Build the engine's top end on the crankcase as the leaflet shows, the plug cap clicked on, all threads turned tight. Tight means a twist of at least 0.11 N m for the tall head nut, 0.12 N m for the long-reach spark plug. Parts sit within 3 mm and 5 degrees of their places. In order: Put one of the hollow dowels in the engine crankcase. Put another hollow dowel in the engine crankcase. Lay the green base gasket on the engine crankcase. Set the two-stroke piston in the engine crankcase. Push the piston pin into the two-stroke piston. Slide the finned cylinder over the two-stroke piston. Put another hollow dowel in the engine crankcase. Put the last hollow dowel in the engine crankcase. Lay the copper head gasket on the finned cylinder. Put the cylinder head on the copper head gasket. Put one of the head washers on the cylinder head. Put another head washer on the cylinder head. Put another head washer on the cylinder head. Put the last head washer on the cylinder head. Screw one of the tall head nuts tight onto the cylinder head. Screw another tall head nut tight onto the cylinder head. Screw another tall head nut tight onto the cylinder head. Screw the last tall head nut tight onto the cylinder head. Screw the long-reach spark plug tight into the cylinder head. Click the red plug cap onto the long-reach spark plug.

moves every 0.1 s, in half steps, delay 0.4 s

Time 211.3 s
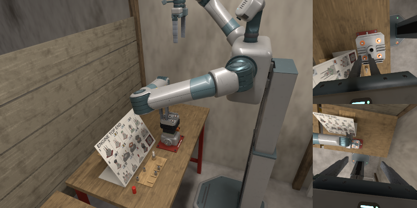C530 R529571558500600500541500591128e579520624 L500692527500600500591500459025e477611446

L499466496
L496452472
L491454443500498500500
L486480411500484500500
L478508388500468500500
L475530375500450500500
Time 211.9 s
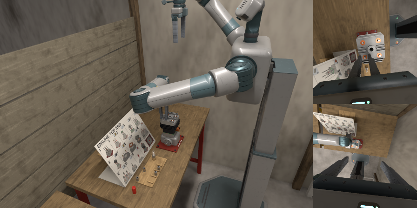C530 R528571558500600500541500591128e579520624 L499689527500600500591500459025e477609447

L473540368500436500500
L474544366500428500500e544512359
L474548366500426500500
L475554368500424500500
L476562373500424500500
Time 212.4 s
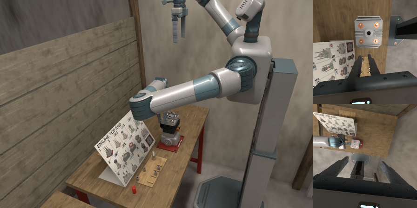C530 R528571558500600500541500591128e579520624 L496687509500600500597500475025e478606429

L477576383500424500500
L480590395500424500500
L483606412498424499500
L487618428498426499500e535540464
L491624450500428500500e524548488
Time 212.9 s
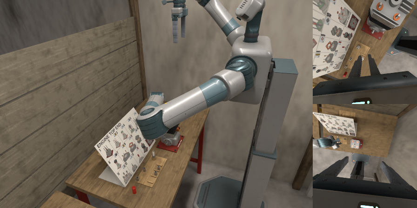C530 R528571558500600500541500591128e579520624 L491697484500600501597500524025e489609403

L495622465499434502500e517550499
L497604481499448502500
L501580490499466502500
L501550496
hold
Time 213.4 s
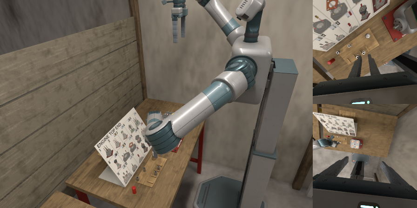C530 R528571558500600500541500591128e579520624 L487718469501600500573499568025e497616392

hold
hold
hold
hold
L502518499500498500500
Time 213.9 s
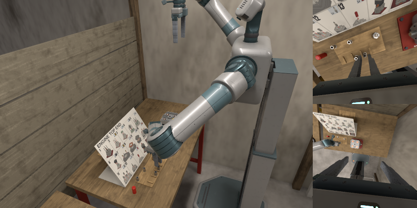C530 R528571558500600500541500591128e579520624 L487731467500600500559500581025e499623393

L502536499
L502548499
L502548501
L502534501
hold
hold
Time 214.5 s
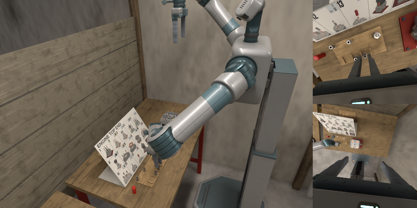C530 R528571558500600500541500591128e579520624 L487734467500600500558500581025e499625394

hold
hold
L502500501500500500475
hold
hold
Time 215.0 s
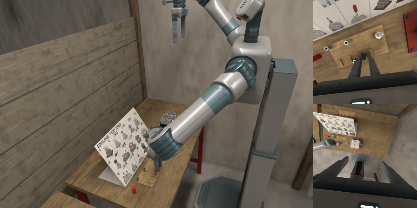C530 R528571558500600500541500591128e579520624 L487739467500600500558500581025e499628395

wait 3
L502482501
L502458501
L502422501500494500500e498460479
L504392501500488500500e497446472
L506370508500470500500e497442472
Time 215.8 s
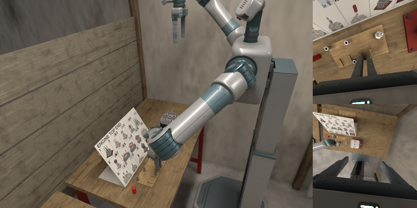C530 R528571558500600500541500591128e579520624 L487739467500600500558500581013e499628395

L510358515500452500500e496444478
L518358532500438500500e490454493
L526362549500432500500e480464513
L537374569499430498500e466478538
L546388586499430498500e455490562
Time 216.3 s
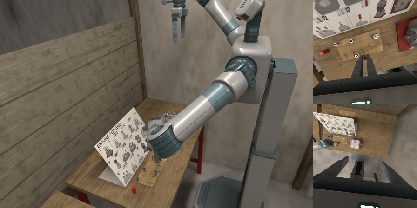C530 R528571558500600500541500591128e579520624 L487722467500600500551500586013e499621391

L554406603499430498500e446502589
L557422614500428500500e442510608
L563434622500428500500
L564442626500428500500
L565448629500428500500
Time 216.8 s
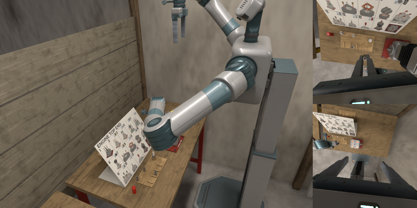C530 R528571558500600500541500591128e579520624 L493697479500600500508500600013e495614394

L565452629500428500500
L565462624500430500500e468520657
L559476614500434500500e480520646
L544500585502446501500
L528522554502460501500
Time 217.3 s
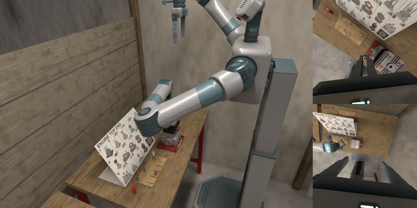C530 R528571558500600500541500591128e579520624 L503685500500600500466500594013e484617417

L516528523
hold
L504510501
hold
hold
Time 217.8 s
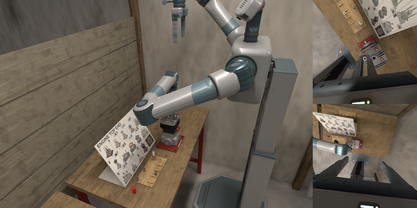C530 R529571558500600500541500591128e579520624 L513682521500600500431500572013e480622442

hold
L502504499
L501506498
L502510499
L500514500
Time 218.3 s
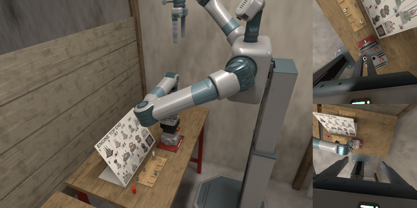C530 R529571558500600500541500591128e579520624 L513684521500600500429500570013e481624443

L502516501
L502516501500506500500
L502512499500544500500
L502508499500588500500
L502506501500626500500e489466503
L502506501500646500500
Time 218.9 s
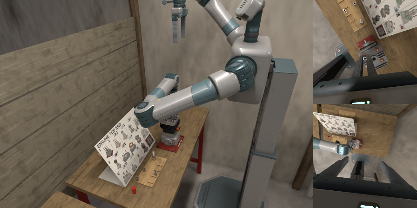C530 R528571558500600500541500591128e579520624 L513686521500600500429500570013e481625443

L502506501500652500500
L502506499500654500500e488460505
L502506499500656500500
L502506499499656502500
L502506499499656502500
